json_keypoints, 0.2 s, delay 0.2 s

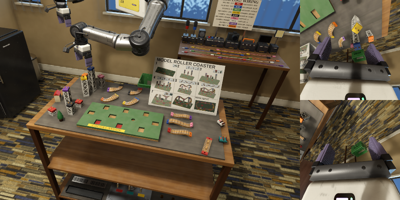R 386 -340 351, 0 0 -100, 0 -100 0, 94. L 506 107 264, 0 0 -100, 0 -100 0, 94. Base. Camera 1009 1116 782, -59 -55 -58, -71 70 6
{"right": {"points": [385.4, -340.4, 470.9, 385.6, -283.3, 350.9, 385.6, -397.3, 350.8]}, "left": {"points": [506.1, 106.9, 383.7, 506.0, 50.0, 263.7, 505.9, 164.0, 263.8]}, "base": [0.0, 0.0, 0.000]}

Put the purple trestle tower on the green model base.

{"right": {"points": [385.6, -339.8, 470.6, 385.5, -282.8, 350.6, 385.6, -396.8, 350.6]}, "left": {"points": [505.8, 107.6, 383.8, 505.8, 50.6, 263.8, 505.7, 164.6, 263.8]}, "base": [0.1, 0.0, -0.151]}
